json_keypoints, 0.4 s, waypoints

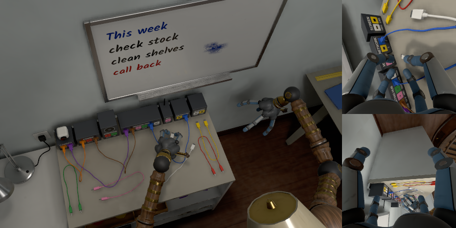R 744 -405 94, 9 49 -86, -59 73 36, 195, tips 0 -110 179, 109 0 179, 0 109 179, -109 0 179. L 771 69 65, 68 -40 -62, -73 -39 -56, 42, tips 0 31 179, 31 0 179, 0 -30 178, -31 0 179. Base. Camera 67 357 1755, 44 -17 -88, -29 -96 4
{"right": {"points": [732.9, -464.1, 197.9, 806.9, -483.0, 55.9, 680.3, -326.5, 132.5], "thumb": [0.0, -109.6, 178.9], "index": [109.4, 0.0, 179.0], "middle": [0.0, 109.4, 179.0], "ring": [-109.4, 0.0, 179.0]}, "left": {"points": [689.8, 116.6, 138.9, 748.7, 56.6, 47.9, 793.9, 80.5, 82.4], "thumb": [0.0, 31.0, 178.7], "index": [31.2, -0.1, 178.5], "middle": [0.3, -30.3, 178.5], "ring": [-30.6, 0.1, 179.0]}, "base": [0.0, 0.0, 0.000]}

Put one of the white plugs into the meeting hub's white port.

{"right": {"points": [733.0, -464.0, 197.9, 807.0, -483.1, 55.9, 680.3, -326.5, 132.4]}, "left": {"points": [715.6, 98.6, 103.6, 776.6, 40.3, 12.9, 821.1, 65.6, 47.5], "thumb": [0.0, 31.1, 178.7], "index": [31.3, -0.1, 178.5], "middle": [0.3, -30.4, 178.5]}}
